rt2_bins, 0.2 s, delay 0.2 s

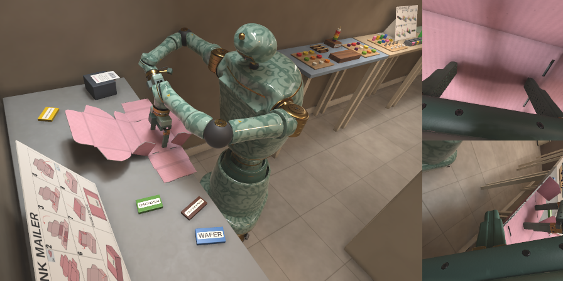R 387 -272 890, -4 80 -60, 7 60 80, 0. L 503 -71 876, 9 0 -100, 1 100 0, 110. Base. Camera 845 703 1636, -47 -58 -67, -84 53 13

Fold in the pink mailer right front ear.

0 144 133 130 120 117 126 254 128 128 128 128 128 128 0 128 128 128
